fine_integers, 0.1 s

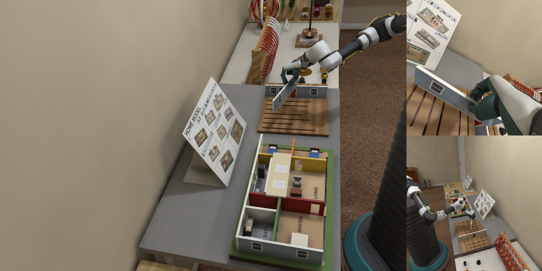R 390 -546 176, 7 -9 -99, 64 -76 12, 3, tips 15 38 124, 24 56 125, 6 56 125, -10 41 60, -21 40 55. Base. Camera 1032 792 1078, -12 -77 -62, -96 24 -12
39001,-54550,17630,28476,10322,525,267,1539,3838,12384,2404,5590,12530,610,5620,12478,-1019,4060,6046,-2069,3963,5462,0,0,0

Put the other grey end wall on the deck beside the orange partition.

40453,-52186,17592,27533,12785,807,0,1763,5770,11646,2146,4669,12186,554,4783,12065,-1046,4068,6029,-1996,3970,5446,-2,4,-1
